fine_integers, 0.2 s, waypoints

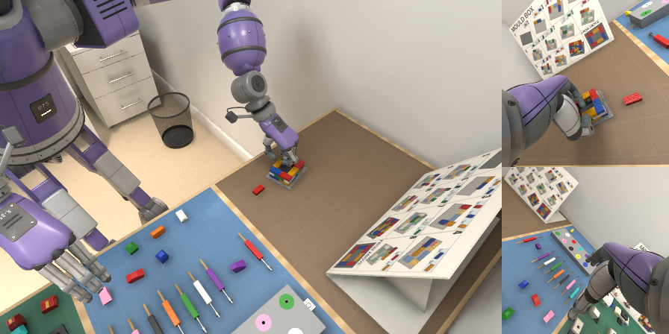R 419 -206 225, 0 0 -100, 100 0 0, 96, tips 15 -12 123, 21 106 124, 4 106 125, -13 107 122. L 520 287 37, 0 0 -100, -100 5 0, 8, tips 18 -30 106, 18 -63 108, 7 -44 72, -10 -40 65. Base. Camera 765 -229 655, -37 55 -75, 85 52 -4
41864,-20592,22521,22211,22214,6,9600,1493,-1202,12307,2112,10564,12424,394,10632,12533,-1255,10667,12163,51972,28668,3712,-21591,22805,3,766,1765,-3048,10647,1799,-6257,10805,655,-4371,7234,-990,-4009,6476,0,0,0

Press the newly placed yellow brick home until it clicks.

41864,-20588,22515,22204,22221,6,9600,1492,-1200,12307,2112,10562,12425,393,10631,12533,-1256,10666,12164,51892,28587,3713,-25998,17620,2,302,1763,-3387,10548,1804,-5988,10707,654,-4329,7307,-990,-4035,6617,13,10,2
